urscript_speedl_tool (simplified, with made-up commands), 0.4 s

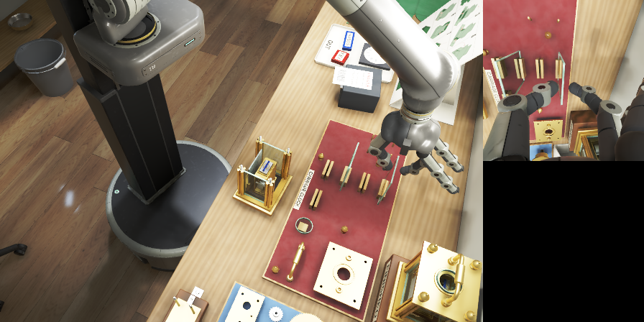R 361 750 490, 11 99 -5, 90 -12 -41, 17, tips 0 -21 176, 30 125 157, 0 19 178, -30 123 159. Base. Camera 885, -1 83 56, 100 1 0

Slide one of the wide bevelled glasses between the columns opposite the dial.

speedl(in_tool([-0.001, -0.004, 0.019, 0.00, 0.00, 0.00]), a=5)
rq_move(227)
set_thumb([0.000, 0.000, 0.000])
set_index([0.000, 0.000, 0.000])
set_middle([0.000, 0.000, 0.000])
set_ring([0.000, 0.000, 0.000])
set_base([0.000, 0.000, 0.000])
